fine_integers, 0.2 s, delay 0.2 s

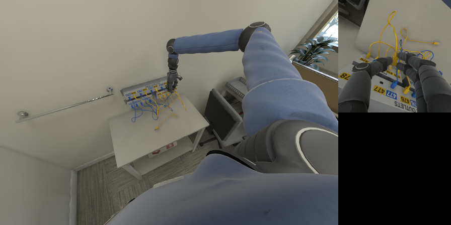R 819 -427 272, 0 0 -100, -45 89 0, 9, tips 0 -16 176, 15 16 178, -15 14 177. Base. Head -27 51. Camera 126 -45 932, 56 -28 -78, -45 -89 0
81915,-42650,27203,-7225,30530,40,895,0,-1633,17590,1517,1573,17760,-1517,1449,17739,0,0,0,-4697,8895

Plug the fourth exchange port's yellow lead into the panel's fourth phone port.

86719,-41617,26435,-1115,31297,-127,0,0,-191,16981,1517,350,17273,-1517,292,17248,-3,-3,-5,-4689,8894
